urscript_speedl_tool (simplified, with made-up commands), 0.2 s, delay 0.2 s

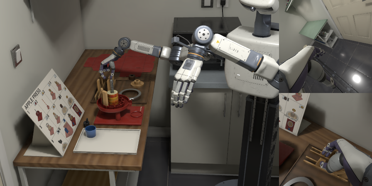R -225 933 2031, -2 97 -26, -100 0 9, 22, tips 15 28 124, 24 65 125, 6 66 125, -10 40 66, -22 39 59. L 131 642 1207, 0 100 0, 59 0 81, 96, tips 15 12 123, 21 -106 124, 4 -106 125, -13 -107 122, -28 -104 102. Base. Camera 1059, -2 46 89, 100 4 0

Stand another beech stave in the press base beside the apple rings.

right: speedl(in_tool([-0.004, 0.001, 0.020, 0.00, 0.00, 0.00]), a=5)
right: rq_move(196)
right: set_thumb([0.000, 0.000, 0.000])
right: set_index([0.000, 0.000, 0.000])
right: set_middle([0.000, 0.000, 0.000])
right: set_ring([0.000, 0.000, 0.000])
right: set_little([0.000, 0.000, 0.000])
left: speedl(in_tool([0.000, 0.000, 0.000, 0.00, 0.00, 0.00]), a=5)
left: rq_move(0)
left: set_thumb([0.000, 0.000, 0.000])
left: set_index([0.000, 0.000, 0.000])
left: set_middle([0.000, 0.000, 0.000])
left: set_ring([0.000, 0.000, 0.000])
left: set_little([0.000, 0.000, 0.000])
set_base([0.000, 0.000, 0.00])
